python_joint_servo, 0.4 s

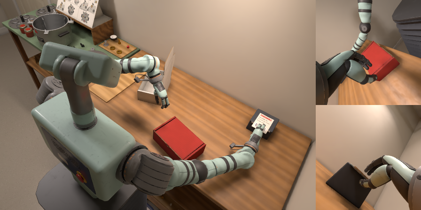R joints 39 13 43 40 126 -42 -118, 681 -412 77, 89 0 -45, 45 0 89, 23, tips 13 20 105, 18 56 105, 4 56 105. L joints 60 37 -46 100 119 -91 -10, 413 18 180, -1 -3 -100, 20 98 -3, 26, tips 13 -20 104, 18 -58 105, 3 -59 106. Torso joints 324. Base. Camera -190 -417 1005, 53 40 -75, 63 -78 4
right.servo_j([0.689, 0.226, 0.755, 0.705, 2.206, -0.738, -2.059])
right.gripper.move(0.023)
right.move_thumb(0.013, 0.020, 0.105)
right.move_index(0.018, 0.056, 0.105)
right.move_middle(0.004, 0.056, 0.105)
left.servo_j([1.045, 0.639, -0.800, 1.754, 2.070, -1.586, -0.167])
left.gripper.move(0.026)
left.move_thumb(0.013, -0.020, 0.104)
left.move_index(0.018, -0.058, 0.105)
left.move_middle(0.003, -0.059, 0.106)
torso.move(0.324)
base.move(0.000, 0.000, 0.000)

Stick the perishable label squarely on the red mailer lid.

right.servo_j([0.688, 0.226, 0.754, 0.707, 2.204, -0.736, -2.057])
right.gripper.move(0.009)
right.move_thumb(0.013, 0.028, 0.105)
right.move_index(0.018, 0.049, 0.105)
right.move_middle(0.004, 0.048, 0.105)
left.gripper.move(0.027)
left.move_thumb(0.013, -0.020, 0.105)
left.move_index(0.018, -0.059, 0.105)
